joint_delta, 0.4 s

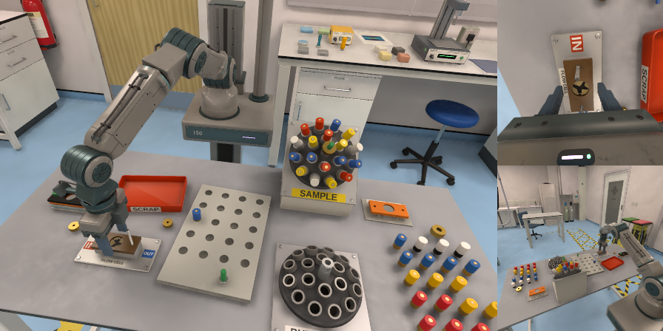R joints 3 57 -20 61 19 64 70, 710 -143 52, 0 0 -100, -100 4 0, 61. Torso joints 517. Camera 1119 184 653, -77 -4 -63, -9 99 5

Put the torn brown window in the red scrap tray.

R501505501503501493499500
